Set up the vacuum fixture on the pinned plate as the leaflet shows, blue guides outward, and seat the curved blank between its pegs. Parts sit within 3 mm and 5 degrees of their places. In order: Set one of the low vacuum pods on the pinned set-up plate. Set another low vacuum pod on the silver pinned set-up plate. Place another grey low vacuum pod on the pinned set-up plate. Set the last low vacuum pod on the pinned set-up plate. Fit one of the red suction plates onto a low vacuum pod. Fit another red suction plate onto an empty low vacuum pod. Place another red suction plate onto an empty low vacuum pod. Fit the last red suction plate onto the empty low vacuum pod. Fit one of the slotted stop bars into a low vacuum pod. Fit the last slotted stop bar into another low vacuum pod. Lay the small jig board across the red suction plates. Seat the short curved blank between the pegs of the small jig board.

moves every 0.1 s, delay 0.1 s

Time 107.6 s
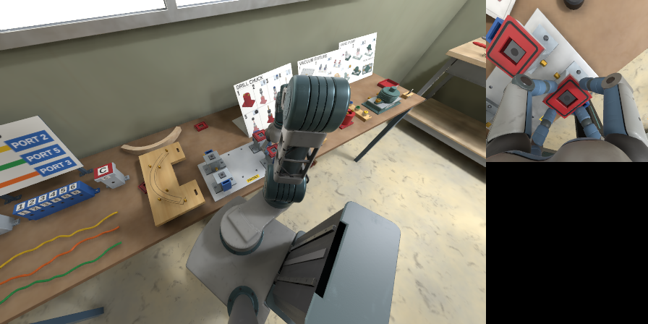C556 R536652372500600501549501413054t500463655i543500657m500537655r457500657e530546312 E445555

Ri478504493r522504493
Rt500503499i489502497m500493498r511502497
Rt500501500i500500501m500501500r501500500
R500500500t500498500i502500500m500502500r498500500
Rt500496500i504500500m500504500r496500500
R500500500t500489501i509500500m500511501r491500500
Rt500488501i509500500m500513501r491500500
Rt500490502i504500501m500510502r495500501
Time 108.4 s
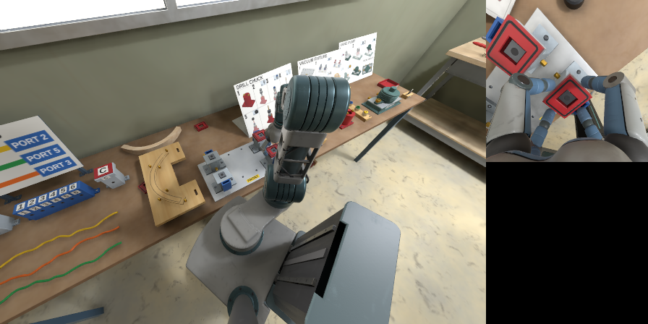C556 R536652372500600501549501413072t500454656i551500657m500545656r450500657e530546311 E445555

Rm500506501
R500494500
R500484500r501500500
R499477500e502500487
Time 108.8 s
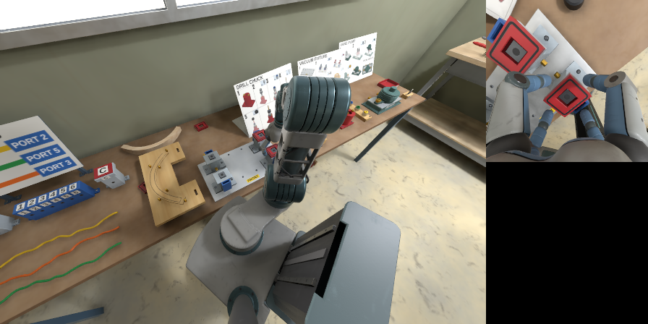C556 R536649372500600501549501413083t500449657i551500658m500551657r448500658e529546309 E445555

R499474500
R494478504t500499500
R483486513500498500500
R472492522499493500500
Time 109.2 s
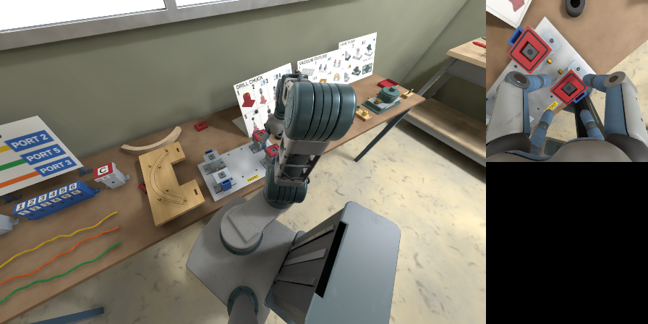C556 R533640374500600502550502413083t500449657i551500658m500551657r449500657e529546307 E445555

R464494527499488500500
R461494528500484500500
R460494528500482500500
R461495528500481500500
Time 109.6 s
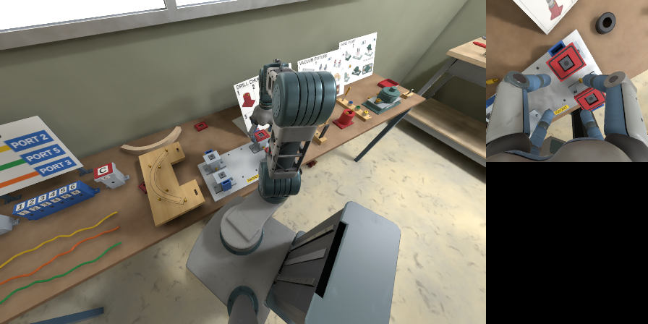C556 R517637386500600501568501426084t500448657i551500658m500551657r449500657e523546318 E445555

R461496529500481500500
R461497528500481500500e486505529
R461497528501482500500
R462498527501482500500
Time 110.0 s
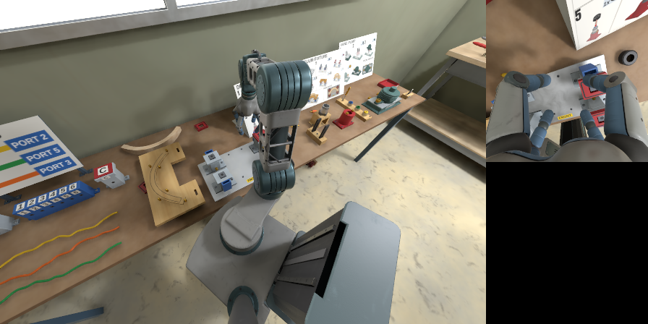C556 R500635398500600500585500448084t500448657i551500658m500551657r449500657e516549331 E445555

R460498528500481501500
R460499527500481501500
R461500527501482500500
R460501527501482500500
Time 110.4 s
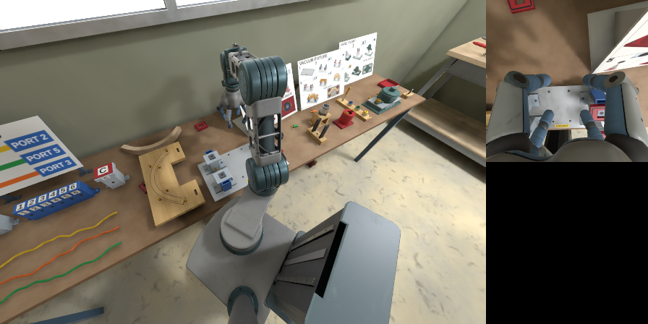C556 R483635410500600500596500474084t500448657i551500658m500551657r449500657e506553344 E445555

R460502527501482500500
R460504526500481500500
R460505525501481500500e473520527
R460508525501482500500
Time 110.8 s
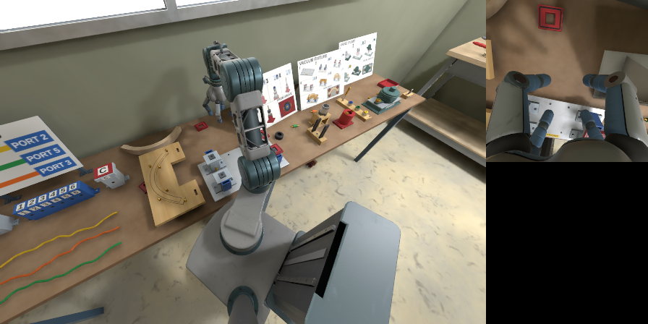C556 R466636422500600500600500502084t500448657i551500658m500551657r449500657e494560356 E445555

R460511523501482500500
R460514523501481500500
R461518522501481500500
R463521521501482501500
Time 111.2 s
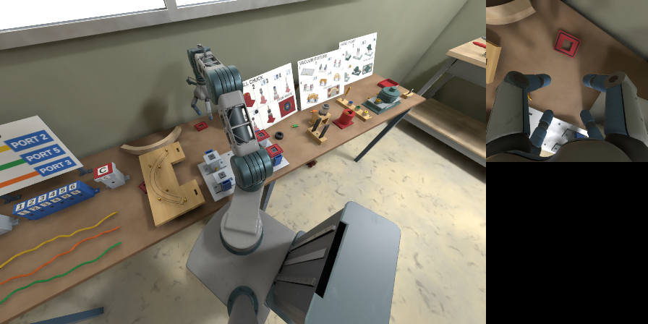C556 R449642432500600500596500529084t500448657i551500658m500551657r449500657e480570367 E445555

R464524521502482501500
R468528520502483500500
R472534518501484500500
R480535514500488500500
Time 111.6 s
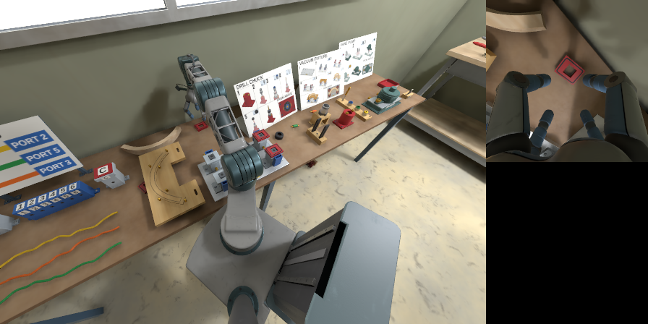C556 R435654440500600501585500553084t500448657i551500658m500551657r449500657e468585376 E445555

R489530508500494500500
R496519503500498500500
R499507501
R500501501
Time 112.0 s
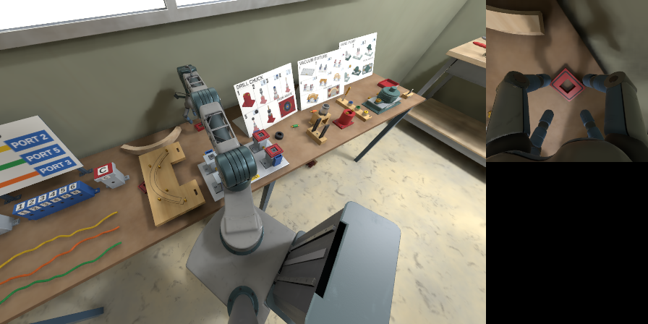C556 R432663442500600500582500558084t500448657i551500658m500551657r449500657e464592378 E445555

hold
hold
R500509500e502505501
R500519500e502509502
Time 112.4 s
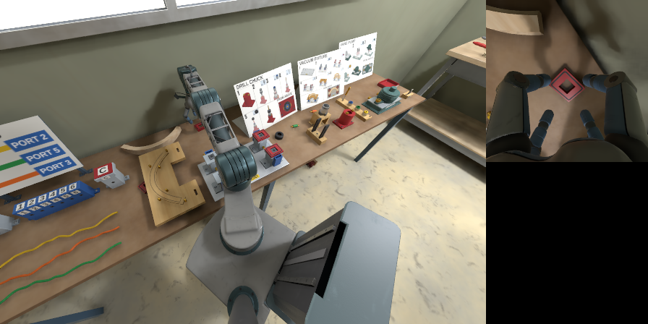C556 R432664443500600500582500558084t500448657i551500658m500551657r449500657e465593378 E445555

R500526500e500511503
R500526500e499510503
R500522500e500509502
R500515500e500507502
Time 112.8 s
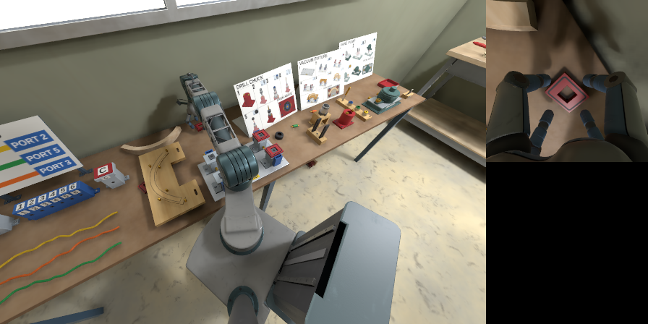C556 R432675443500600500582500558084t500448657i551500658m500551657r449500657e464598379 E445555

R500508500
hold
Ri501500500
Rt500506500i494500500m500495501r506500500
Rt500512500i489500500m500489501r512500500
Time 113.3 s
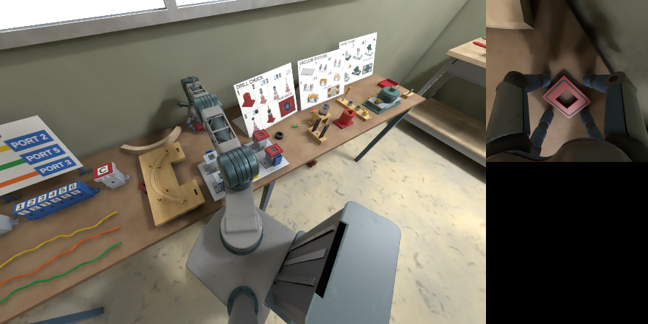C556 R432677443500600500582500558084t500448657i551500658m500551657r449500657e464599379 E445555

Rt500505500i496500500m500497500r504500500
Rt500506499i489500498m500490498r510500498
Rt500511497i480500494m500479494r519500495
Rt500520493i469500488m500468488r531500488
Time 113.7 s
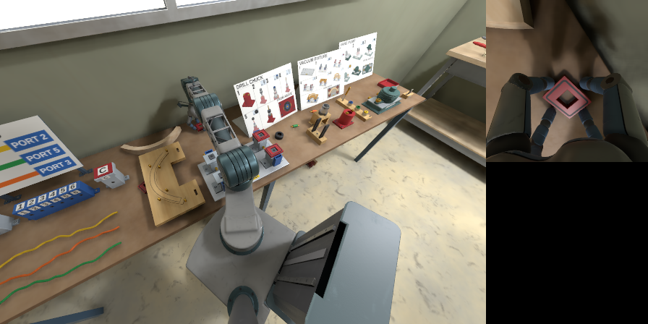C556 R432677443500600500582500558069t500456657i542500657m500544657r458500657e464598379 E445555

Rt500520493i474500489m500469488r527500489
Ri478500491m500470489r521500491
Rt500517495i480500492m500472490r520500493
Rr519500493
Ri481500493
R500498500t500516495m500473491
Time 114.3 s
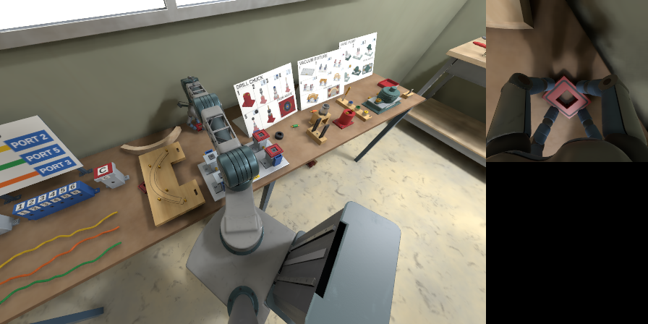C556 R432677443500600500582500558066t500458656i535500655m500543657r464500655e464599379 E445555

R500492500r518500493
R500485500
R500482500
R500484499
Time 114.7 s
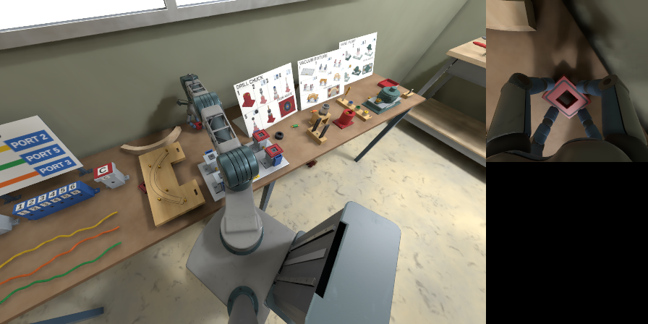C556 R432672443500600500582500558066t500458656i535500655m500542657r464500655e464596379 E445555

R500490500
hold
R500499500
hold
hold
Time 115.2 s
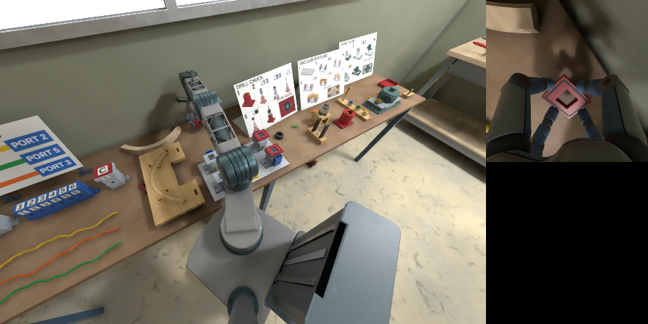C556 R432669443500600500582500558066t500458656i535500655m500542657r464500655e464595378 E445555

hold
R505495490
R510489479500501500500
R517482466
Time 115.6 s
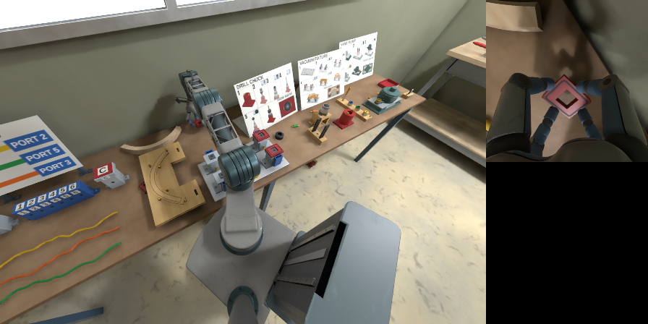C556 R434667438500600500582500557066t500458656i535500655m500542657r464500655e468588376 E445555

R520480457500502500500e531456471
R521478453
R522476452499502500500i481499493r519499493
R520474453499502500500
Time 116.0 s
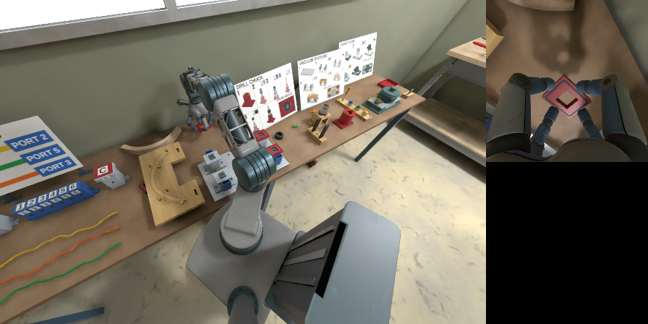C556 R443658419500600501584500555066t500458656i535500655m500542657r464500655e481570362 E445555

R518473453499503500500i481499493r519499493
R517474452i481499493r519499493
R516477451499502500500i482499493r519499493
R515483449499502500500i482499493r519499493
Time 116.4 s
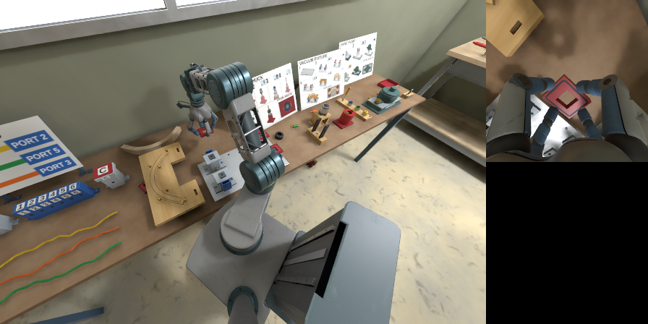C556 R450648399499600501585500552066t500458656i535500655m500542657r464500655e492556345 E445555

R516488447499503500500i482499493r519499493
R516493446i481499493r519499493
R517496447499502500500i481498493r519498493
R515500452i482498493r519498493
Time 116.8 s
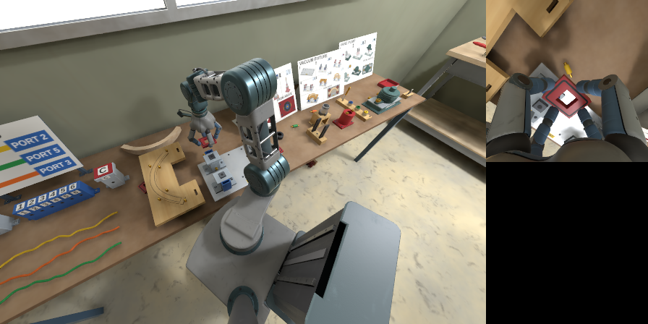C556 R457645376499600502587500549066t500458656i535500655m500542657r464500655e504549329 E445555

R513503459i482498493r519498493
R508507474i482498493r519498493
R503510488i482498493r519498493
R501508496i482498493r519498493
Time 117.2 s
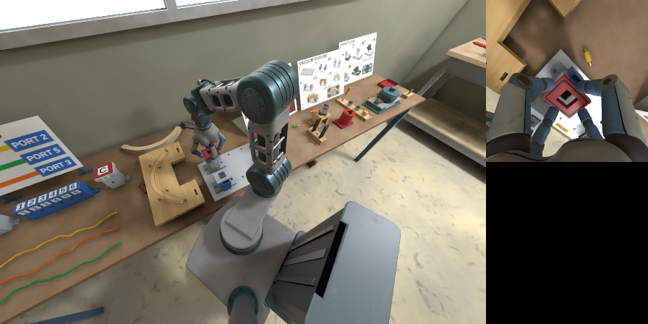C556 R461648364499600501587500549066t500458656i536500655m500542657r464500655e510547322 E445555

R500503499499500500500i482498493r519498493
Ri482498493r519498493
Ri482498493r519498492
Ri482498493r519498492
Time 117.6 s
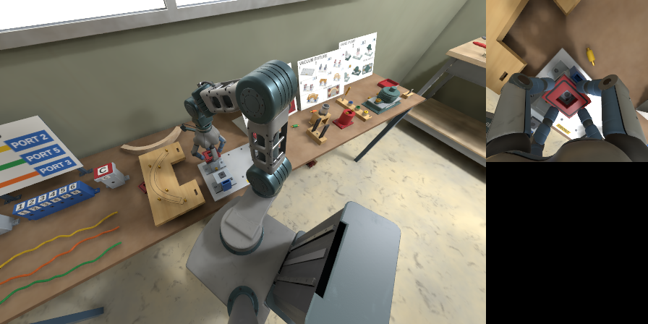C556 R461648363499600501587501549066t500458656i536500655m500542657r464500655e510547323 E445555

R500503500500500499500i482498493r519498492
R499506500500501498500i481498493r519498493
R499508501i481498493m500473490r519498493
R499508500i481498493r519498493
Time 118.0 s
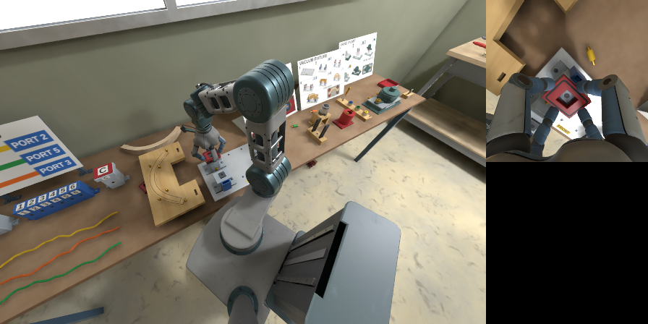C556 R461651364501600500588499548066t500458656i536500655m500542657r464500655e508548324 E445555

Ri481498493r519498493
R500502500i481498493r519498492
Ri481498493r519498492
Rt500517495i481498493r519498492
Rt500513497i486498495m500479494r515498495
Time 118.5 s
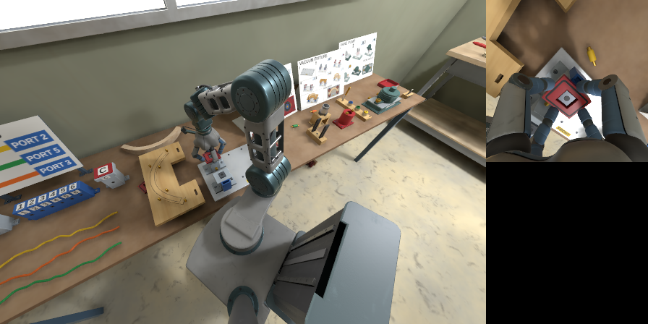C556 R461652363501600500588499548067t500457656i536500656m500543657r464500655e507548324 E445555

R500500500t500504499i495499498m500493498r505499498
Rt500499500i501500500m500501500r499500500
Rt500497500i503500500m500503500r497500500
Rt500495500i505500500m500505500r495500500
Rt500491500i514500501m500508500r487500501
Rt500493501
R500499500t500497501m500504501r491500502
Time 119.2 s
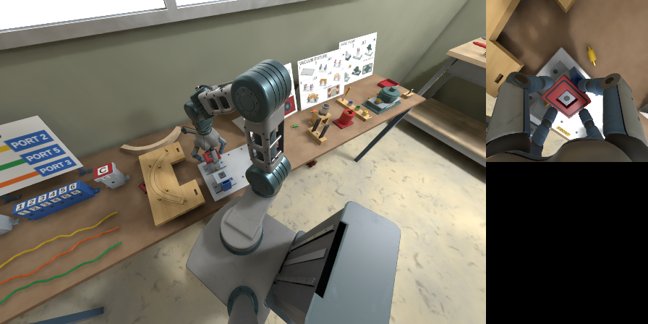C556 R461652363501600501588499548080t500450657i544500656m500549657r456500656e507548324 E445555

Ri504500501
R500491500i502500501r498500501
R500481500t500497500i504500501m500503500r495500500
R499475500t500484500i516500500m500515500r484500500
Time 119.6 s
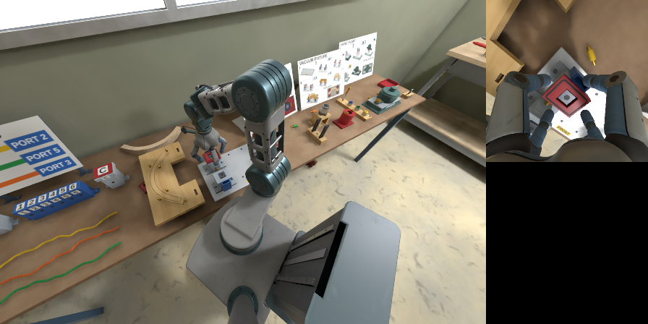C556 R461649363501600501588499548084t500449657i551500657m500552658r449500657e509547323 E445555

R498474500t500475500i525500500m500525500r475500500
R489478497500499499500
R478483492501497497500
R465484488503494494500
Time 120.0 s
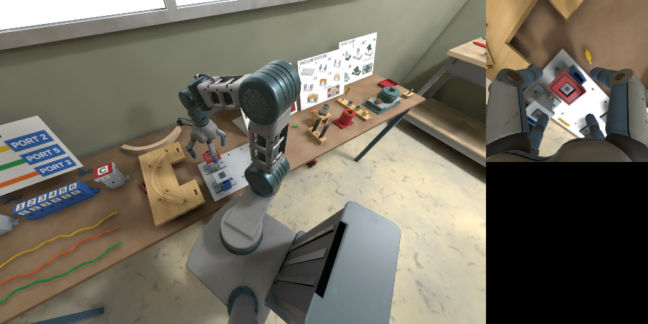C556 R458639363501600501587498549129t500425658i573500658m500574658r427500658e509547322 E445555

R456483485506491490500
R451484481508488489500
R450486478509488488500
R452488477510488489500
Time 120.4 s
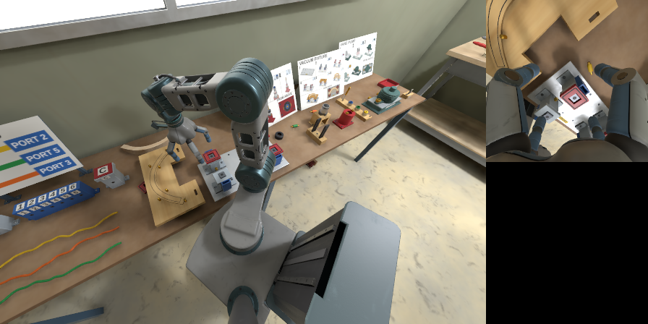C556 R440632356514598511578482560134t500424658i576500657m500577658r424500658e490547324 E445555

R451490476510488489500
R451493474511488489500
R451497473511488489500
R453502473512487490500
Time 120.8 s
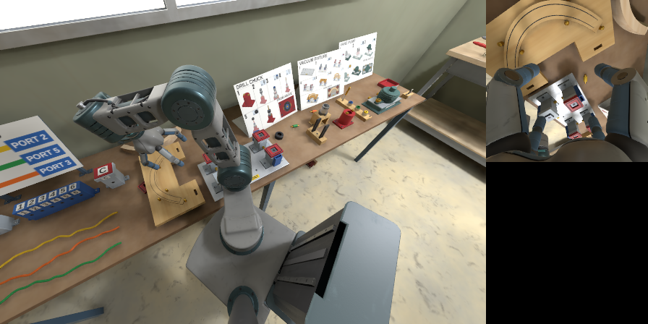C556 R419628346525593528563463568134t500424658i576500657m500577658r424500658e460550316 E445555

R454506474513487491500
R453512477513488491500e436512456
R453518480513488492500e441512455
R455525485514487493500e447517457
